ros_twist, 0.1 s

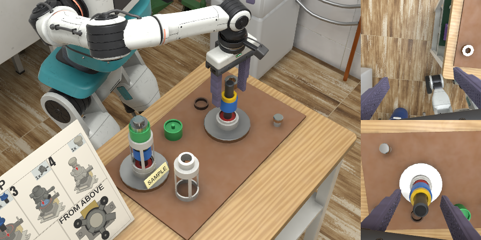R 489 -116 137, 0 0 -100, -39 -92 0, 79. L 430 220 242, 0 0 -100, 0 -100 0, 128. Base. Camera 864 -1067 1191, -32 58 -75, 89 46 -2

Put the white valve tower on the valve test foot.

right_twist: {linear: {x: 0.009, y: -0.007, z: 0.030}, angular: {x: 0.00, y: 0.00, z: 0.00}}
right_gripper: {position: 0.080}
left_twist: {linear: {x: 0.000, y: 0.000, z: 0.000}, angular: {x: 0.00, y: 0.00, z: 0.00}}
left_gripper: {position: 0.128}
cmd_vel: {linear: {x: 0.000, y: 0.000}, angular: {z: 0.00}}
